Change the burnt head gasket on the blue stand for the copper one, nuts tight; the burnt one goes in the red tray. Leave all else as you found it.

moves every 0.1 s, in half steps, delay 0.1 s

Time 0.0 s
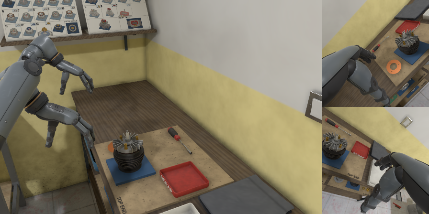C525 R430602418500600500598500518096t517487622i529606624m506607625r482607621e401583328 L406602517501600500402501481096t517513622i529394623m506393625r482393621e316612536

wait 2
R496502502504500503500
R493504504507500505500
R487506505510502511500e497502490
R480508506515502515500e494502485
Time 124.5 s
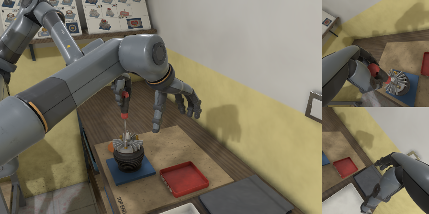C525 R504578403500600500568500573096t517487622i529606623m506607625r482607621e427551322 L462593472500600500459500409028t516476623i526428625m506434623r487458557e386519507

L500500500497620499500i500498500m500493501r500501505
L502500499499618498500m500494501r500502506e437544587
L500500500499614498500t501501500r500502506
L498500501497604499500m500498501r500501505
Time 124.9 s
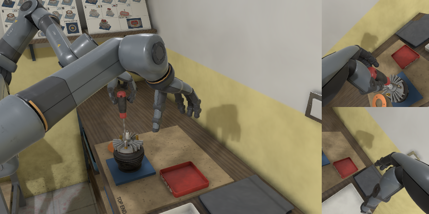C525 R504578403500600500568500573096t517487622i529606623m506607625r482607621e427551322 L462593471500600500403500474039t516481623i526425625m506427624r487459561e373526527

L501500502498594501500
L503500501498590501500e502550533
L504500498498592501500r500500501e524578537
L502500499498592501500e544602536
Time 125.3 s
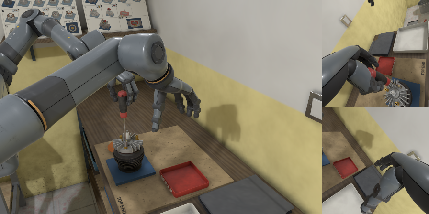C525 R504577403500600500568500573096t517487622i529606623m506607625r482607621e427551322 L461593471500600501411499546040t517481623i526425625m506425625r487460566e369536537

L501502502498600501500e562606519
L500502504498610501500i500502500m500501500
L498500501498618501500t500494500i499507500m500506500
L500500496498622501500t500489500i499506500m500511500
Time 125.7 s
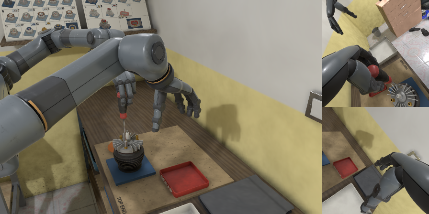C525 R504577403500600500569500573096t517487622i529606623m506607625r482607621e427552322 L462593472500600501465500594040t517481623i526425625m506425625r487460566e381556541

L500500496499590503500i499506500m500505500
L499500498501540502500t500497500i499506500m500505500
L498500501503478501500i500505499m500501499e483488511
L496500502503422501500t501493498i499507498m500504498r500499498
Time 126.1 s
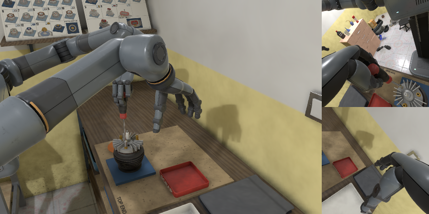C525 R504578403500600500569500573096t517487622i529606623m506607625r482607621e427552322 L462593471500600500527500596025t517474624i526431626m506433625r487460566e395563532

L496500505500392500500t502485496i499507498m500505498r500500497
L496500502500384500500r500500497e412454539
L499500498500388500500t502485496i499509497m500506498r500500497e419428518
L500500496499398498500i499510497r500500497e431404493
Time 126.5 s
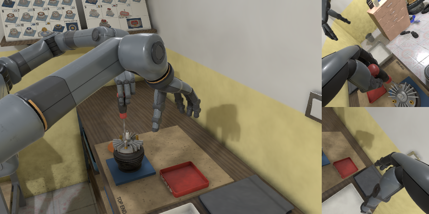C525 R504577404500600500568500573096t517487622i529606623m506607625r482607621e427551322 L462593472500600501459499591023t516473623i525432625m506436624r487460564e380556541

L501500497499404498500r500500497e447408481
L500500500500408500500t503485496i499509498r500500497
L498498501500408500500
L500500500502402499500r500499497e513460468
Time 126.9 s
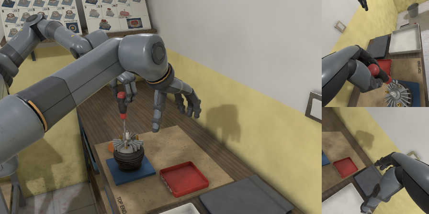C525 R504577403500600500568500573096t517487622i529606623m506607625r482607621e427551322 L462593472499600500409499542022t516473623i525433625m506436624r487460560e369539538

L502500499501390497500
L501500497502382499500e552452436
L501498497502380499500r500499499
L502498499502380499500e570460409
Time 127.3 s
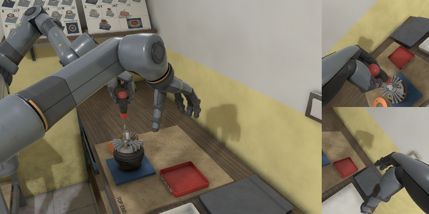C525 R504577403500600500568500573096t517487622i529606623m506607625r482607621e427551322 L461593472499600499407499464022t516473623i525433625m506436624r487459557e376530529

L502498499503380501500e568464397
L500498500503378501500t502491498i499506499m500503499e563474392
L499498498503378501500t500498500i500501500m500501500
L498498496503398501500t500501500i500499500m500499500e545498418
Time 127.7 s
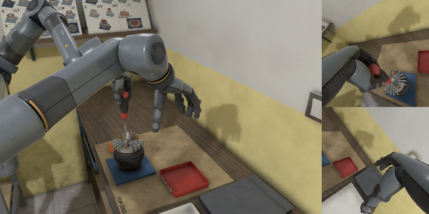C525 R504578403500600500569500573096t517487622i529606623m506607625r482607621e427551322 L462593472500600499470499405023t516473623i525432625m506436624r487458557e389523509

L499500498503446501500t500501500i500499500m500498500
L498500501502502499500t500501500i500498500m500498500
L497500504500562500500t500502500i500497500m500497500
L497498504498602501500t500507500i501494500m500493501r500501503e450490567
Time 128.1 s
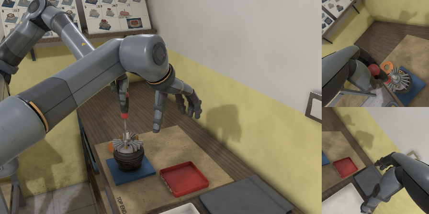C525 R504578403500600500568500573096t517487622i529606623m506607625r482607621e427551322 L462593471500600500511500401027t516475624i526431625m506434624r487458557e394522499

L496500502498616501500t501506500m500493501r500502506
L498500501500620500500t501504500m500494500r500502507e434512594
L500500500500620500500m500497500r500501506
L500500500497620499500r500500504e431538593
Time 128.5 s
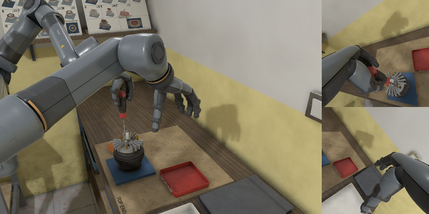C525 R504577403500600500568500573096t517487622i529606623m506607625r482607621e427551322 L462593472500600500435500424039t517481624i526425625m506426625r487460562e383522516

L500500500497618499500
L498500501497612499500
L498500501497604499500r500500501e464540544
L503500501497596499500
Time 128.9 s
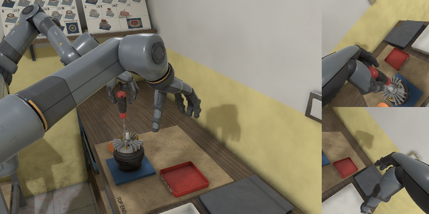C525 R504577403500600500568500573096t517487622i529606623m506607625r482607621e427551322 L461593472499600500400499501040t517482624i526425625m506425624r487460566e370532533

L504498498499592498500e511562535
L504500498498594501500e537596539
L501502502498598501500e558614528
L500502504498608501500
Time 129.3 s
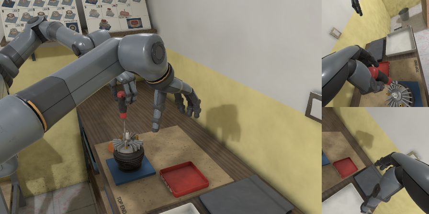C525 R504577403500600500568500573096t517487622i529606623m506607625r482607621e427551322 L462593471500600501425500566040t517482624i526425625m506425624r487460567e372545541

L499500503498616501500t500497500i500505499m500503500
L500498496498620501500t500491500i499507499m500509500
L499500494501610502500t500489500m500510500
L500500496501566502500t500496500i500504500m500505500
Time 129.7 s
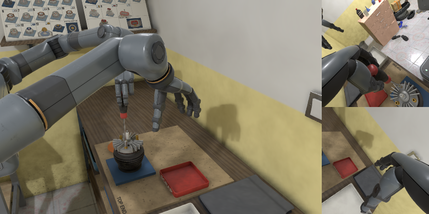C525 R504577404500600500568500573096t517487622i529606623m506607625r482607621e427551322 L462593472501600500498500600033t517479624i526429624m506429625r487460567e388561537

L500500500501510502500t500501500i500501500m500500499
L496500502501448502500t501495498i500504499m500501499r500500499e460484528
L496500505501404502500t501488497i500505499m500504498r500500497
L497498504502386499500t501485496i500506498m500506498
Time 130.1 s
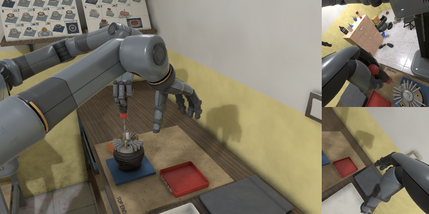C525 R504578403500600500569500573096t517487622i529606623m506607625r482607621e427551322 L462593471500600500511500599026t517475623i526431624m506434624r487460566e391562535

L497498499502386499500t501488497i499507498r500500497e417448532
L500498496499394498500t502487497i499508498m500506498r500500497e429436515
L500498496499400498500r500500497
L499498498500402500500r500500497
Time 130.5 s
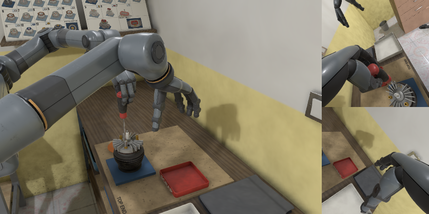C525 R504577403500600500568500573096t517487622i529606623m506607625r482607621e427551322 L462593472500600501434499575023t516473623i525432624m506435623r487460563e375552542

L500498500499402498500r500500497
L500498500501402497500
L501498497502394499500r500499498e535462463
L503498496502384499500
